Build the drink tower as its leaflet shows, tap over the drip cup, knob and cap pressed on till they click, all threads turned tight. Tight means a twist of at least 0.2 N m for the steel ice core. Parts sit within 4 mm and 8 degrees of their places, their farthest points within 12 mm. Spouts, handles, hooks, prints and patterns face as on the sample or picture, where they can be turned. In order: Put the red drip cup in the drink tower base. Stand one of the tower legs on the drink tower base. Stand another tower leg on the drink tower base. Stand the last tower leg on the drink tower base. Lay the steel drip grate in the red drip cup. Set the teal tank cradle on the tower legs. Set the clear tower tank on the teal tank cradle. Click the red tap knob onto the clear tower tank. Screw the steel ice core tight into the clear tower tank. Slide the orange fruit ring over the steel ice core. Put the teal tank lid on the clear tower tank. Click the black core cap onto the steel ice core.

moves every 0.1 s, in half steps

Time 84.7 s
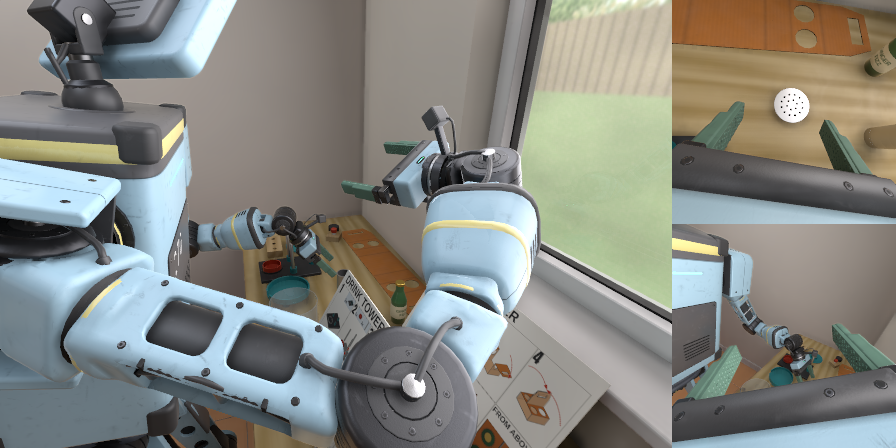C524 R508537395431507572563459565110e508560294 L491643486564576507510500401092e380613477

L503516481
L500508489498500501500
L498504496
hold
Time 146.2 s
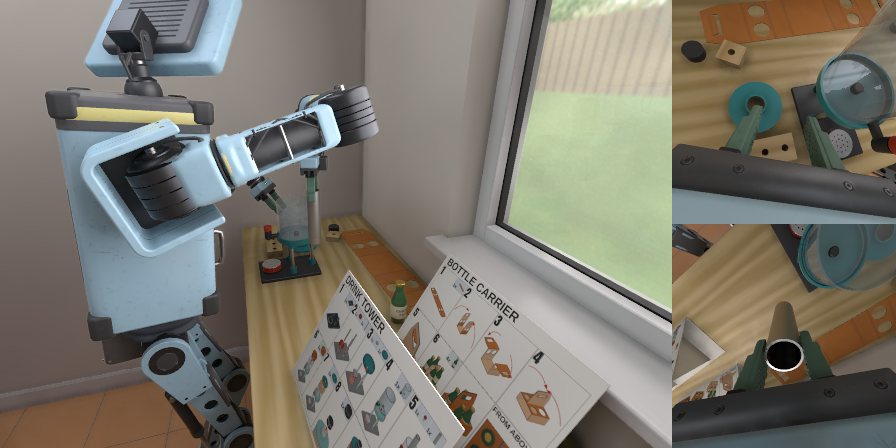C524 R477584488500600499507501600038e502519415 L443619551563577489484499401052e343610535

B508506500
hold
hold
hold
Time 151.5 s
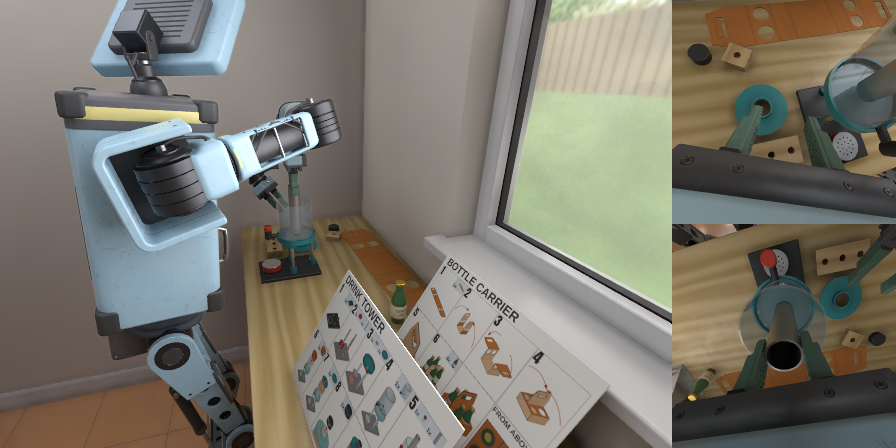C524 R458590518499600499472501596038e485527446 L444618553563577490484499401052e344610537

R500510500
R500512500500500502500
R500512500
R500498500500500500500
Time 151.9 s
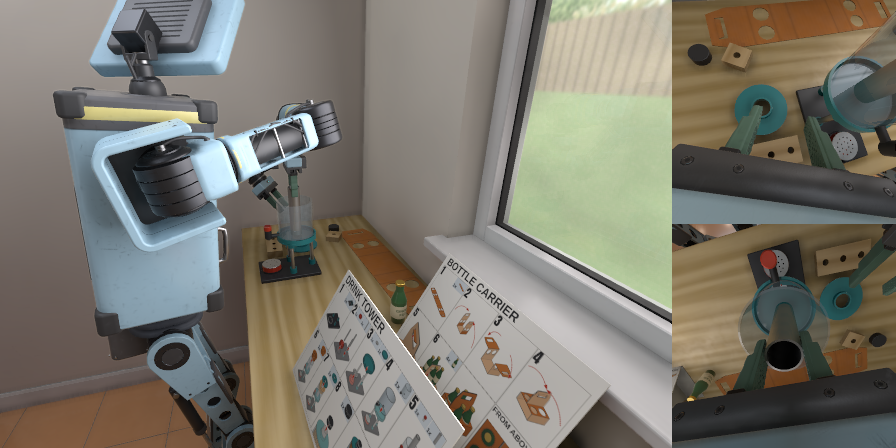C524 R458591517499600499472500596038e485527446 L444618553563577490484500401052e344610537

R500496502
hold
hold
hold
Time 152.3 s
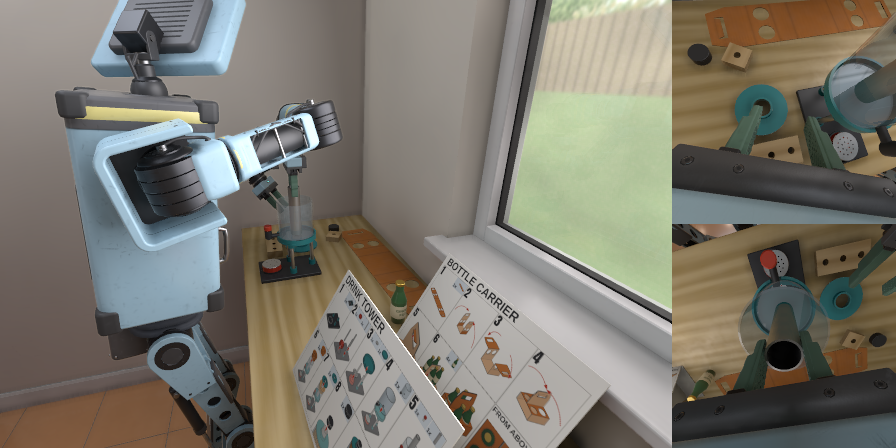C524 R458591518499600499472501596038e485527446 L444618553563577490484499401052e344610537

hold
R500494500500544500500
R500494500500588500500 L500500500
R500500500500604500500
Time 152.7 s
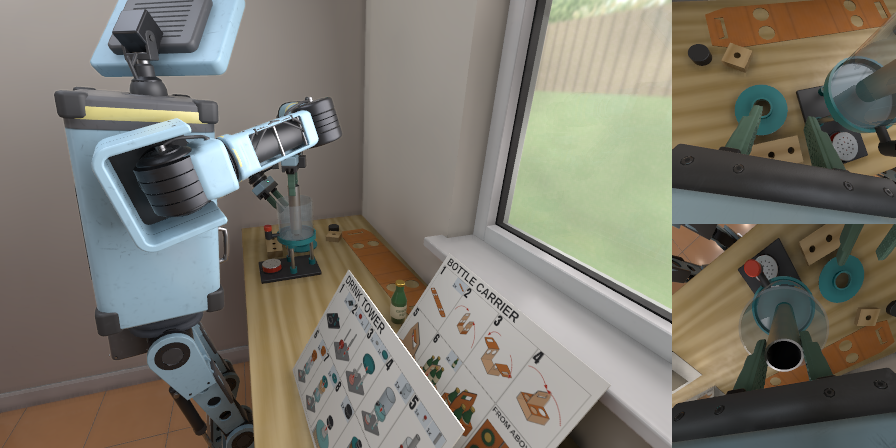C524 R458590518499600499514501599038e485526446 L444618553563577490484500401052e344610537

R500502500502604500500
R500500500502602500500
R502498500500604500500e492478499
R500500500500606500500
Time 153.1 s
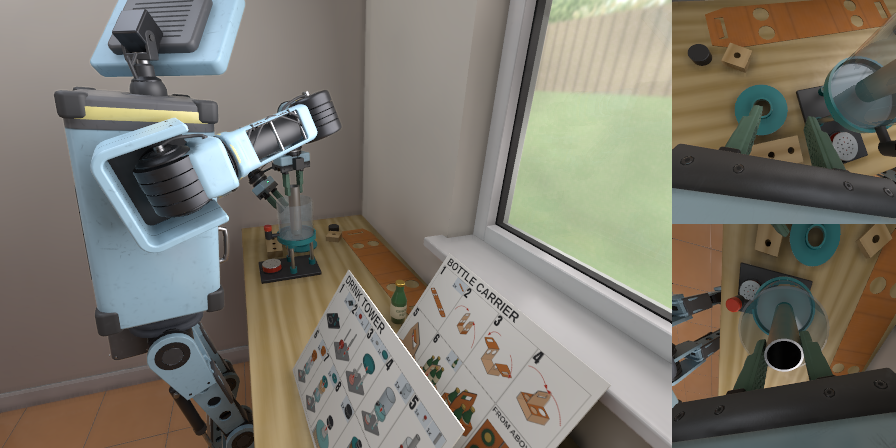C524 R458591518500600500579500561038e484523445 L444618553563577490484500401052e344610537

R500500500500604500500
R500502500500604500500
R500498500500606500500
R500498500500604500500
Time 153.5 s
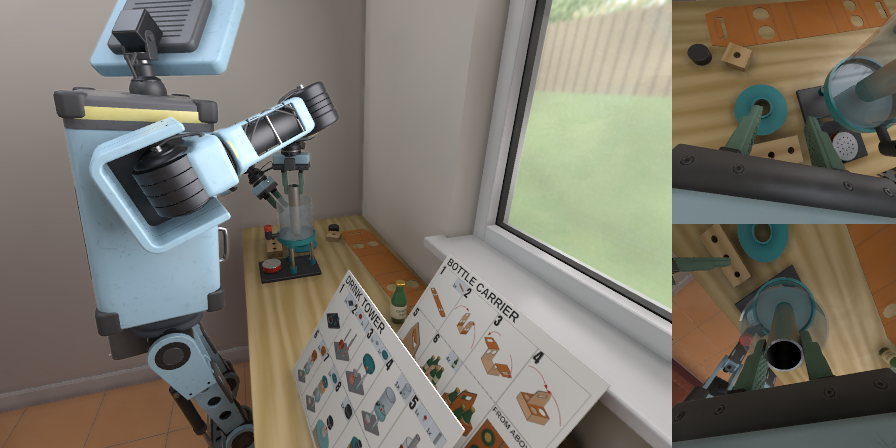C524 R458591518500600500599500487038e482519446 L444618553563577490484499401052e344610537

R500500500500604500500
R500500500500606500500e484474503
R502500500500604500500
R500498500500604498500
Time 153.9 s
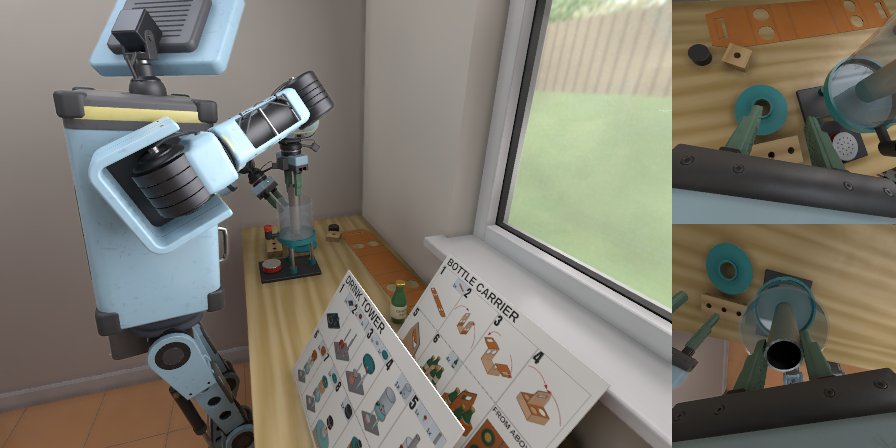C524 R458591518500600500561500421038e480514446 L444618553563577490484500401052e344610537

R500500500500604500500
R500500500500606500500
R500500498500604500500e494492503
R500498498500604500500e500498500
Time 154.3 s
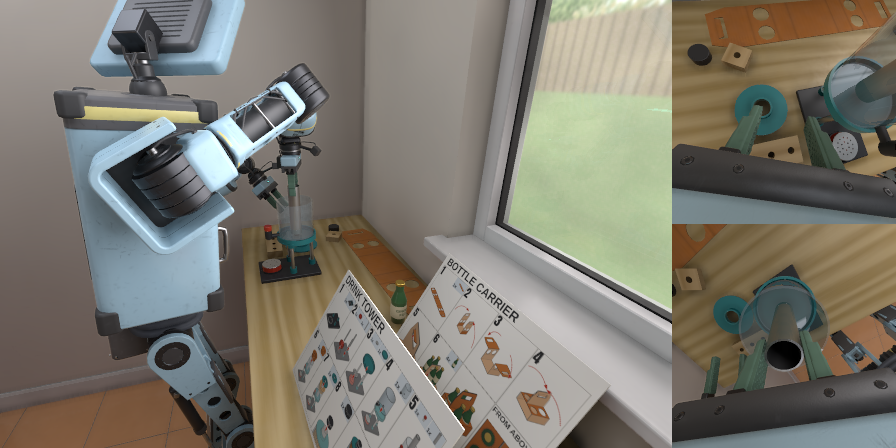C524 R458591518500600499487499401038e477511447 L444618553563577490484499401052e344610537

R500500500500606500500e502504500
R500498500500604498500
R500502500500596500500e502504502
R500500500500560500500
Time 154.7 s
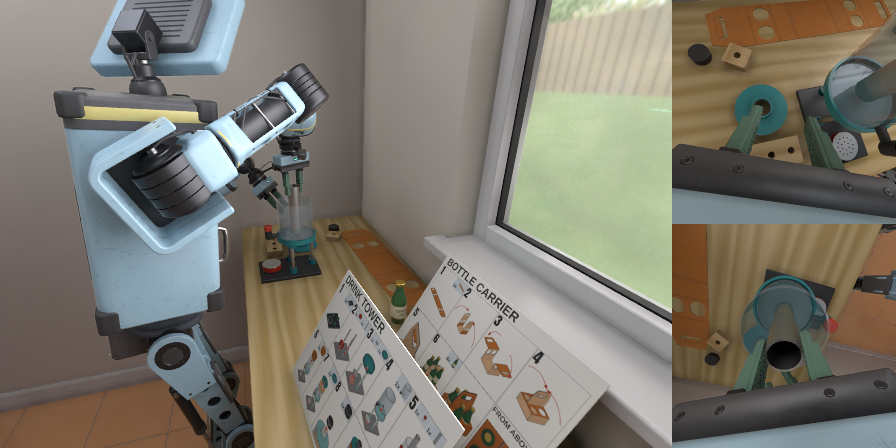C524 R458591518500600499424499434038e477511447 L444618553563577490484499401052e344610537

R500500500500522500500
R500498500500504500500
hold
R500500500500500500513
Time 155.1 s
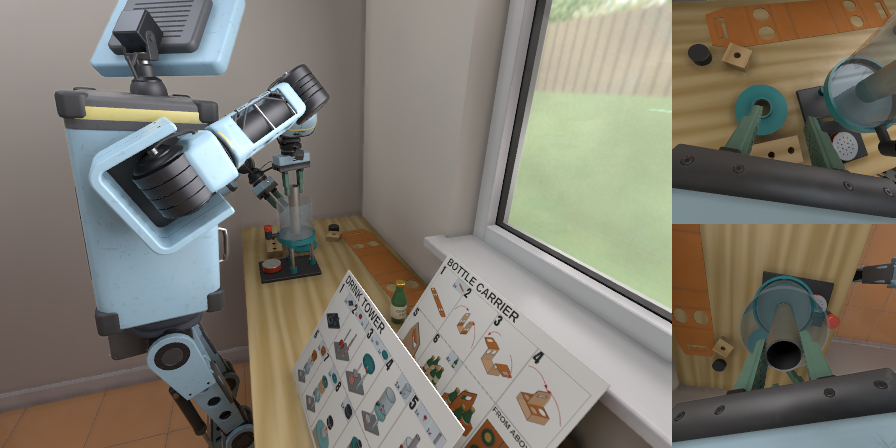C524 R458591517500600499422499438039e477511447 L444618553563577490484500401052e344610537

hold
R500500500
hold
R500500500500492500500
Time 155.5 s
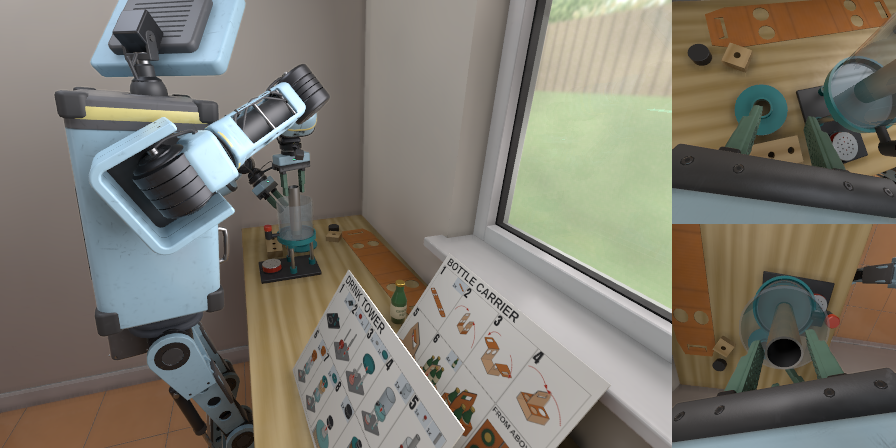C524 R458591518500600499422500437051e477511447 L444618553563577490484499401052e344610537

R500500500500456500500
R500500500500414500500
R500502500500394500500
R502500500500392500500
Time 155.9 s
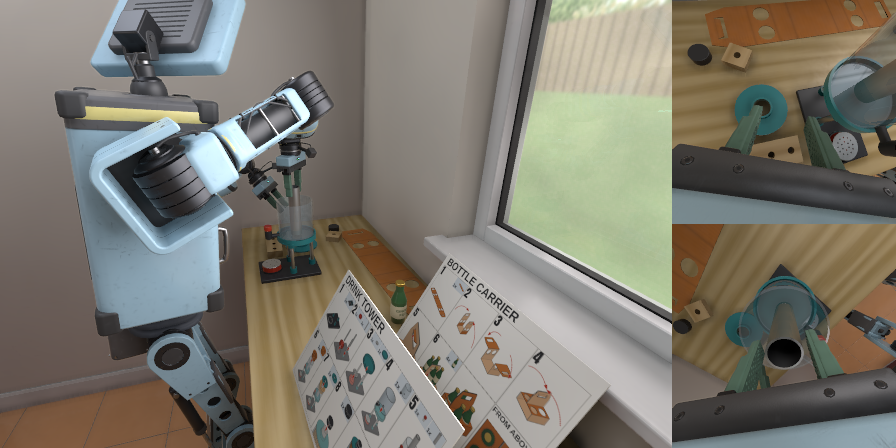C524 R458591518501600499474500403051e479514447 L444618553563577490484499401052e344610537

R500500500498392500500
R498500500500392500500
R498502500500390500500
R500500500500390500500
